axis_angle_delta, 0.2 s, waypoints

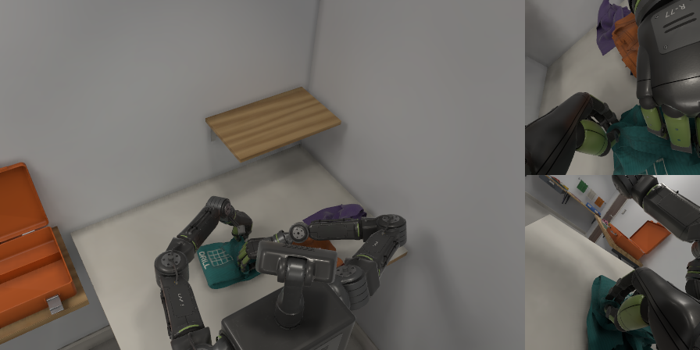R 393 -123 51, 14 40 -91, 31 85 42, 2, tips 16 43 122, 21 60 125, 4 59 125, -13 54 122, -28 57 109. L 515 -164 52, -2 14 -99, -13 98 14, 0, tips 16 -44 121, 22 -59 124, 4 -59 124, -13 -56 122, -27 -58 109. Base. Camera -413 401 1429, 59 -41 -70, -54 -84 5

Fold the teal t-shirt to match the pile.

right position: -0.1 0.3 0.0; gripper: 0.0; thumb: 0.1 1.2 -0.5; index: -0.1 -0.9 -0.3; middle: 0.0 -0.6 -0.3; ring: 0.0 0.0 0.0; little: 0.0 0.1 0.0
left position: 0.0 0.1 0.1; gripper: 0.0; thumb: 0.1 -1.0 -0.4; index: -0.1 0.8 -0.3; middle: 0.0 0.1 -0.1; ring: 0.0 -0.1 0.0; little: 0.0 0.0 0.0
base: 0.0 0.0 0.0
